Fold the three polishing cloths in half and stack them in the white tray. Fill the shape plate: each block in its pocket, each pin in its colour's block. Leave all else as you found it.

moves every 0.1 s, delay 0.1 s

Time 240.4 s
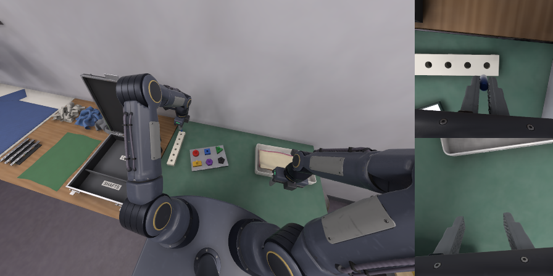C554 R576657298500600500597500475053e569531258 L457667391481598505525500597011e451558331 E514554

L526499479500500499500
L527499478
L526499478
L526499478
L526499479
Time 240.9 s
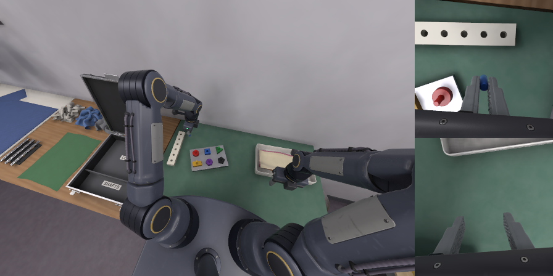C554 R576657298500600500597500475053e569531259 L471666380481598505525500597011e458553327 E514554

L526500479
L526500478
L526500478
L527499478
L525500480
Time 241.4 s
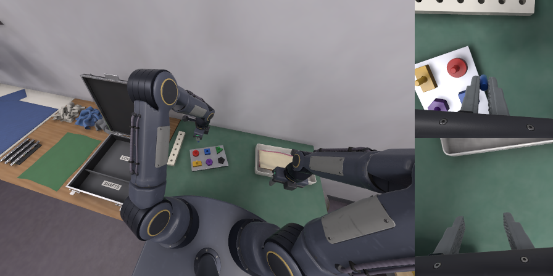C554 R576657298500600500597500475053e569531259 L485666368481598505525500597011e466550323 E514554

L522506481e514502498
L517512486e513506502
L512516490e513508505
L507517493e512509506
L503515496e509509506
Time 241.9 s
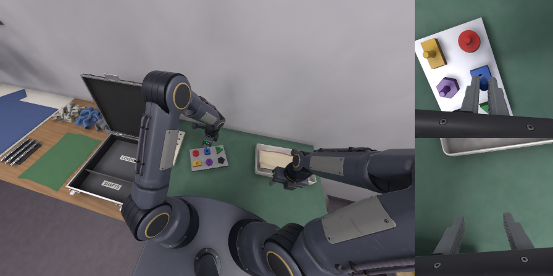C554 R576657298500600500597500475053e568531259 L496671360481598505525500597011e474552322 E514554

L500511498e505507505
Le502504503
L499501500
hold
hold
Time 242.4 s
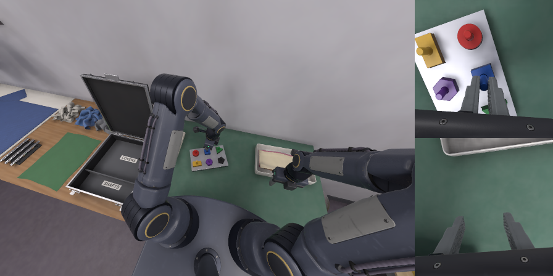C554 R576657298500600500597500475053e568531259 L497676359481598505525500597011e477554324 E514554

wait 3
L500500499
hold
L500501499
L499502499
L499503499
L499503499
L500504500
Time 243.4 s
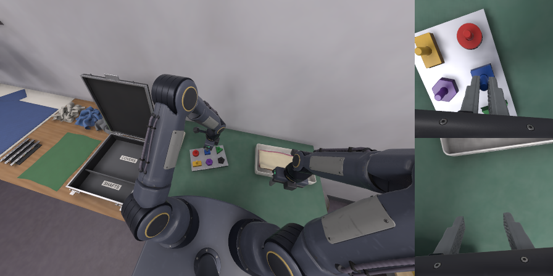C554 R576657298500600500597500475053e568531259 L497677359481598505525500597011e477555324 E514554

L499504499
L499504499
L499504499
L499504499
L499504500
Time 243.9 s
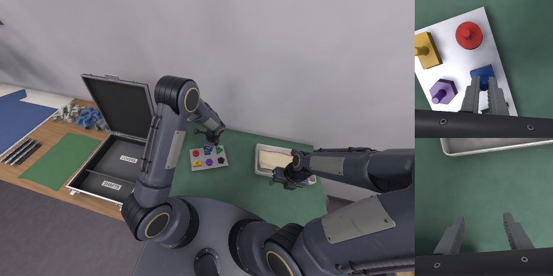C554 R576657298500600500597500475053e568531259 L497680359481598505525500597011e478557325 E514554

L499504499
L500504499
L500504499
L499504500
L499503500
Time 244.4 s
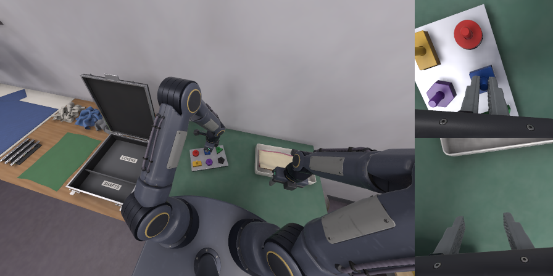C554 R576657298500600500597500475053e568531259 L497682359481598505525500597011e479558326 E514554

L499499499
hold
hold
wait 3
L499500500500500500539
hold
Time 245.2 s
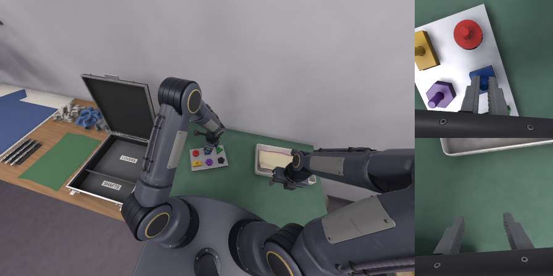C554 R576657298500600500597500475053e568531259 L497682359481598505525500597011e479558326 E514554

hold
L500499499
hold
hold
hold
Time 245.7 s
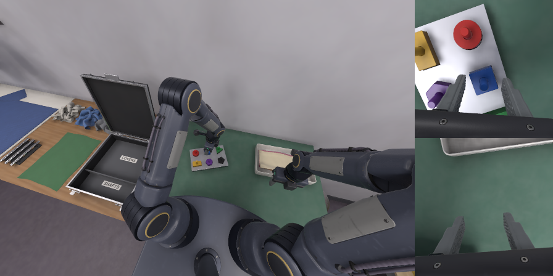C554 R576657298500600500597500475053e568531259 L497682359481598505525500597050e479558326 E514554

hold
L499498499
L499493499
L500485499
L500475499
L499468497
L499464493500500501500
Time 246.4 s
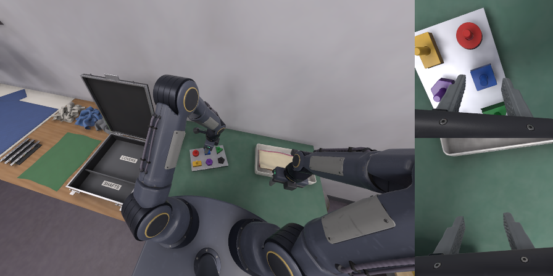C554 R576657298500600500597500475053e568531259 L497676359481598505525500597050e477554323 E514554

L498464488
L494470482
L490474476
L487479471
L485482469
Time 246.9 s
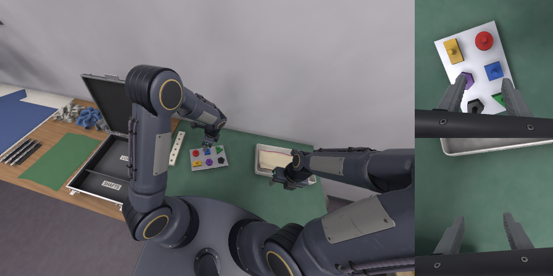C554 R576657298500600500597500475053e568531259 L495659352481598505525500597050e469543312 E514554

L484484469
L484483469e476486478
L484484470
L486486472
L489489478
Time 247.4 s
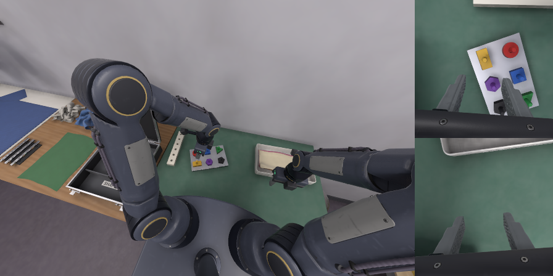C554 R576657298500600500597500475053e569531259 L487650336481598506525500597050e457534299 E514554

L493492486
L496496493
hold
hold
hold
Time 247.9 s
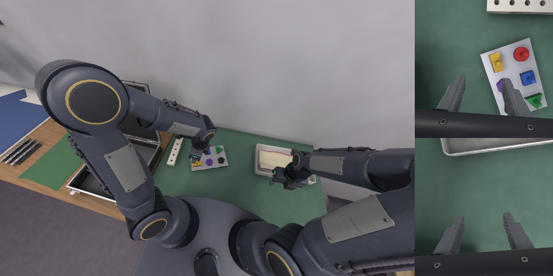C554 R576657298500600500597500475053e569531259 L483647329481598505525500597050e452532294 E514554

hold
hold
hold
hold
hold
